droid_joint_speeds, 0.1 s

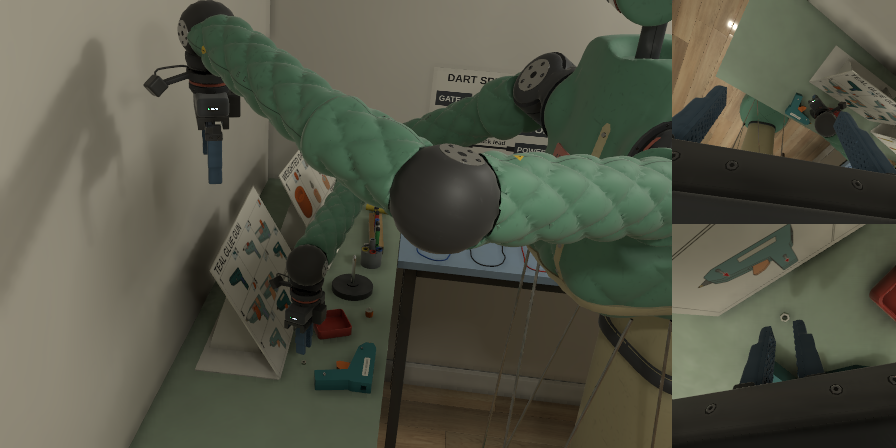R joints 37 51 -67 115 52 -84 -84, 589 -232 872, 0 0 -100, -60 -80 0, 20. L joints 102 23 -86 91 101 -98 69, 798 -26 1415, 0 0 -100, 0 -100 0, 110. Torso joints 897. Base. Camera 877 1089 1888, -22 -86 -46, -97 22 5

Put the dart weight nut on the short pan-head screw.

[0.11, -0.22, -0.06, -0.13, -0.03, -0.08, -0.13, 0.82, 0.00, 0.00, 0.00, 0.00, 0.00, 0.00, 0.00, 0.00, 0.000, -0.027, 0.000, -0.20]
